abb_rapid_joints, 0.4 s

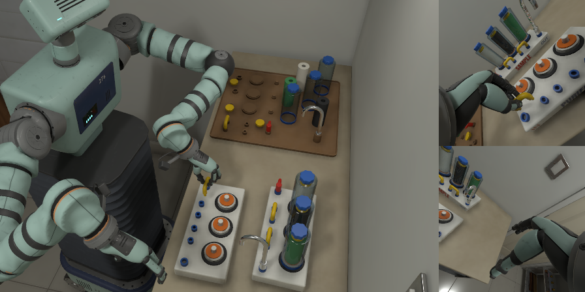R joints 39 74 10 110 114 -123 68, 471 -405 1127, 0 0 -100, 100 0 0, 81, tips 13 -10 103, 18 89 104, 3 90 105. L joints 87 26 -77 109 90 -125 152, 446 -28 932, 0 1 -100, -98 -18 0, 7, tips 13 -29 105, 19 -47 105, 4 -49 105. Torso joints 242. Base. Camera 764 -700 1906, -26 62 -74, 93 38 0
T_ROB_R: MoveAbsJ [38.5,74.1,9.7,109.7,113.7,-122.9,68.5], vmax, fine, tool0;
T_ROB_R: g_MoveTo 80.6;
T_ROB_R: Set_thumb [12.6,-10.3,103.3];
T_ROB_R: Set_index [17.8,89.0,104.3];
T_ROB_R: Set_middle [3.4,89.6,105.3];
T_ROB_L: MoveAbsJ [86.6,25.5,-76.8,108.8,89.8,-125.2,151.8], vmax, fine, tool0;
T_ROB_L: g_MoveTo 6.9;
T_ROB_L: Set_thumb [13.3,-28.6,104.6];
T_ROB_L: Set_index [18.6,-47.1,105.4];
T_ROB_L: Set_middle [3.6,-49.2,105.3];
Set_torso [242.2];
Set_base [0.0,0.0,0.0];

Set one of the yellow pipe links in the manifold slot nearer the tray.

T_ROB_R: MoveAbsJ [38.7,74.1,9.6,109.8,113.7,-122.9,68.6], vmax, fine, tool0;
T_ROB_L: MoveAbsJ [88.4,15.8,-77.3,98.5,88.2,-123.6,150.9], vmax, fine, tool0;
T_ROB_L: g_MoveTo 0.0;
T_ROB_L: Set_thumb [15.5,-40.0,100.8];
T_ROB_L: Set_index [17.5,-38.8,102.5];
T_ROB_L: Set_middle [3.6,-46.6,104.2];
Set_base [-0.1,-0.1,0.0];
